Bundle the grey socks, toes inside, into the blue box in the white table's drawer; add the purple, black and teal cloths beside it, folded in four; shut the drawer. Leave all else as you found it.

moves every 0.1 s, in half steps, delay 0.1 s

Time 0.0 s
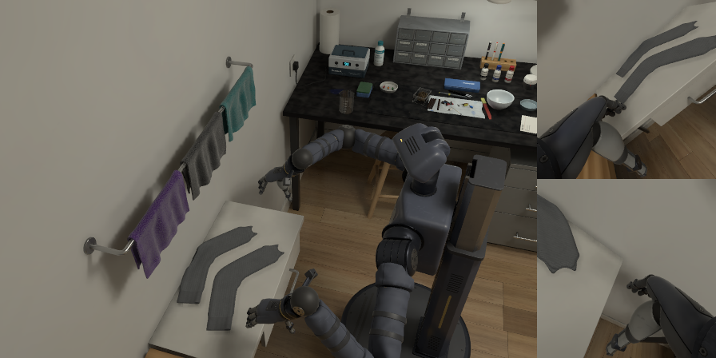C543 R491819572500600500408500540096t515488623i521606624m504606625r487607622l472604602e562794623 L490812433500600500592500460096t515512623i521394624m504394625r487393622l472396602e560820395

hold
R500496500 L500496500
R500486500e500486500 L500486500e500486500
R500474500e500472500 L500472500e500472500
R502460500e500462500 L502460500e500462500
R502452502e500456500 L502452500e496456498
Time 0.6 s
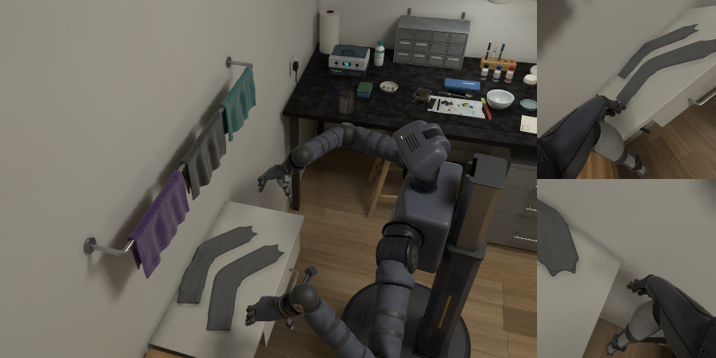C543 R492812572500600500408500540096t515488623i521606624m504606625r487607622l472604602e562789623 L490806433500600500592500460096t515512623i521394624m504394625r487393622l472396602e560814395

R500450500e500456500 L500452500e496454498
R500456500e500458500 L500456500e498458500
R500460500e500460500 L500460500e500460500
R500464500e500462500 L500462500e500462500
R500462502e500462500 L500462500e500462500
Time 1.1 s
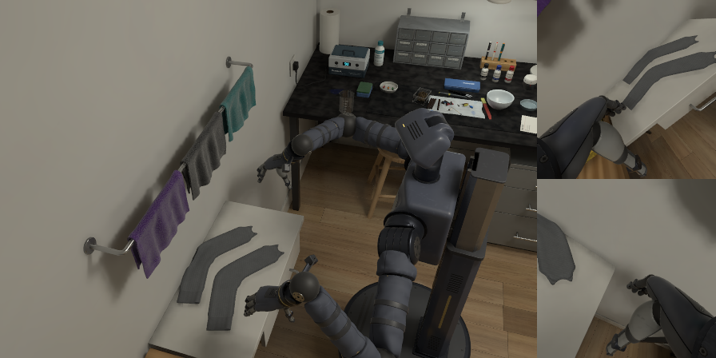C543 R491801572500600500408500540096t515488623i521606624m504606625r487607622l472604602e561778623 L490794433500600500592500460096t515512623i521394624m504394625r487393622l472396602e559803395

R500462500e500462500 L500462502e500462500
R500462500e500462500 L500462502e500462500
R500462500e500462500 L500462500e500462500
R500462500e500462500 L500462500e500462500
R500464500e500464500 L500462500e502464500
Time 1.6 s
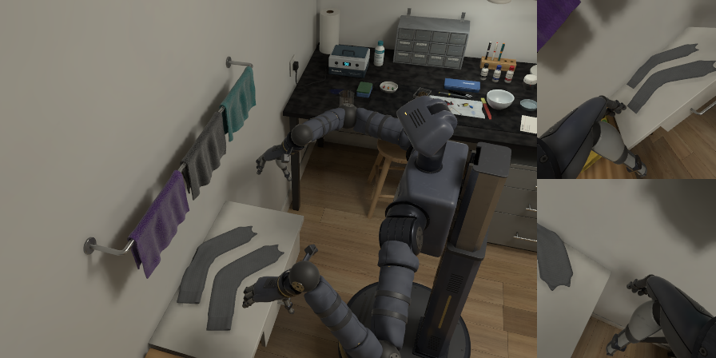C543 R491791572500600500408500540096t515488623i521606624m504606625r487607622l472604602e561767623 L490784433500600500592500460096t515512623i521394624m504394625r487393622l472396602e559793395

R500462500e500462500 L500462500e502462500
R502460500e500460500 L500462500e502462500
R502464500e500462500 L502464500e502464502
R500474502e502468502 L502472500e506470504
R500486502 L500486500e506482502
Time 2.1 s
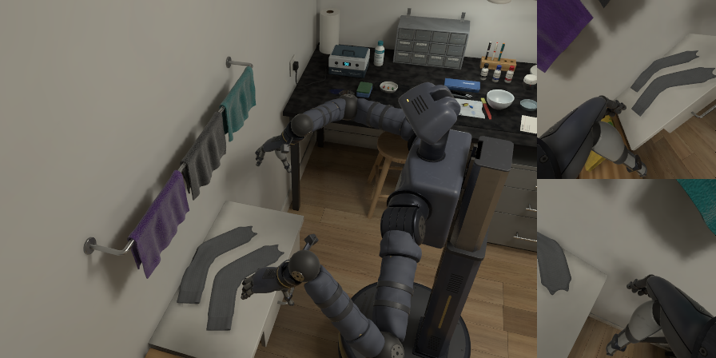C543 R491782572500600500408500540096t515488623i521606624m504606625r487607622l472604602e562758623 L490775433500600500592500460096t515512623i521394624m504394625r487393622l472396602e560783395

R500496500
hold
hold
hold
R508504501502500504500t500501500i500499500m500498500r500498500l500499501 L503500518
